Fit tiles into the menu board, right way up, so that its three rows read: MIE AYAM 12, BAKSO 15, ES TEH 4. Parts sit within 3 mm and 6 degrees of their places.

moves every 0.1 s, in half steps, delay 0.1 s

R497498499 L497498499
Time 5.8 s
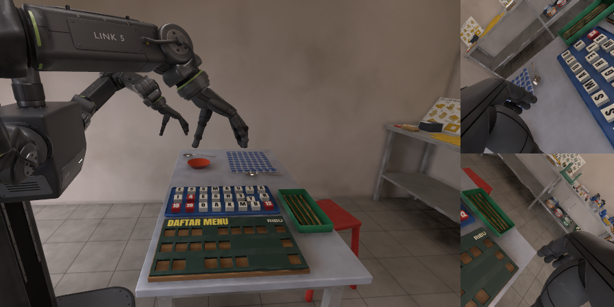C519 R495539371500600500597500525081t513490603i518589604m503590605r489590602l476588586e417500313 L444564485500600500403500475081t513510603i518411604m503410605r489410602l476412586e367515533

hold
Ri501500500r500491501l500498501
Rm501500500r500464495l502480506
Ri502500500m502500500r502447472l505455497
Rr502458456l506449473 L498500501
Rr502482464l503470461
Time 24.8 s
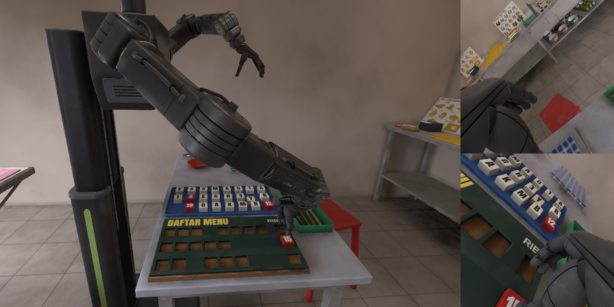C519 R543609399500600499490501600044t512511604i520568606m505568605r491534550l482533546e494526343 L519506500500600500401500489081t513510603i518411604m503410605r489410602l476412586e449457558

R485494619500498500500r500500504l501500501
R486500621502498499500r500500504l501500501e532510560
R484504622l500500501e534512568
R486508621502498499500l500500501e533514575
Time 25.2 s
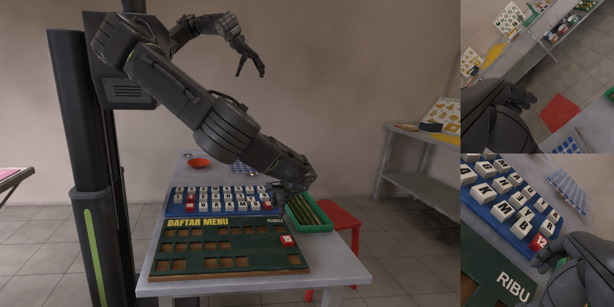C519 R541608419500600499489501599044t513511604i520568606m505568605r491534555l482533548e498528351 L519506500500600500401500489081t513510603i518411604m503410605r489410602l476412586e449457558

R486512616l500500501e528518580
R487516605500498500500l501500501
R488516588l501500501
R491512558502498499500l500500501
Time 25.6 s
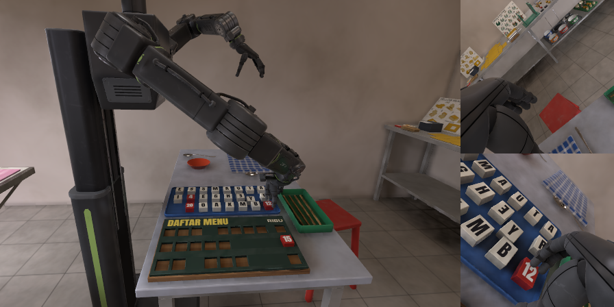C519 R539611438500600499488501599044t513511604i520568606m505568605r491534555l482533549e503530364 L519506500500600500401500489081t513510603i518411604m503410605r489410602l476412586e449457558

Rl500500501
hold
hold
hold
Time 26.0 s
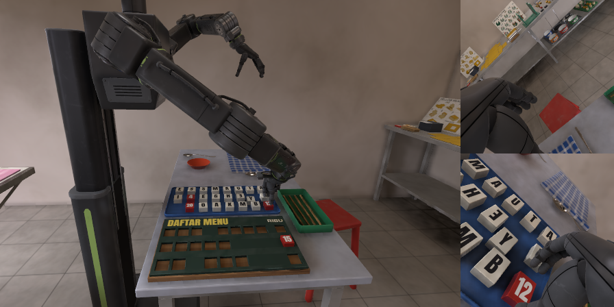C519 R538612443500600500487500599044t513511604i520568606m505568605r491534555l482533550e504532369 L519506500500600500401500489081t513510603i518411604m503410605r489410602l476412586e449457558

hold
R499510498
R499522498
R499530498
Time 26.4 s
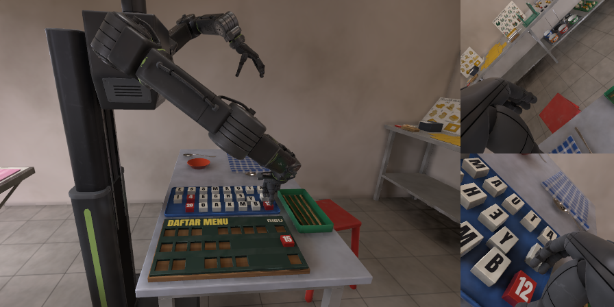C519 R538613443500600500487500599044t513511604i520568606m505568605r491534555l482533550e504533370 L519506500500600500401500489081t513510603i518411604m503410605r489410602l476412586e449457558

R497530499
R497522499
R497512499500502500500
hold
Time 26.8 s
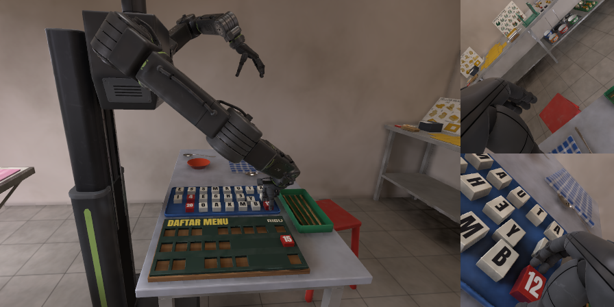C519 R538617443500600500487500599044t513511604i520568606m505568605r491534555l482533550e502536372 L519506500500600500401500489081t513510603i518411604m503410605r489410602l476412586e449457558

hold
hold
R499498498500498500500t500503500i500497500m500497500
Rt500505500i500494500m500495500
Rt500505500m500495500
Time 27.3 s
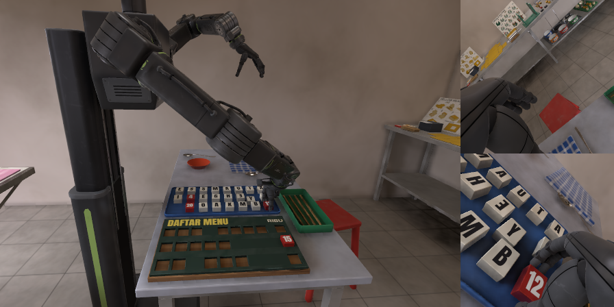C519 R538618443500600500488500599041t513512605i520566606m505566606r491534555l482533550e502536373 L519506500500600500401500489081t513510603i518411604m503410605r489410602l476412586e449457558

R498498501499500498500t500504500i500494500m500495500
Rt500504500i500493500m500495500
R497494499t500499500i500498500m500494500
R499474498t500506499i499497499m500498499
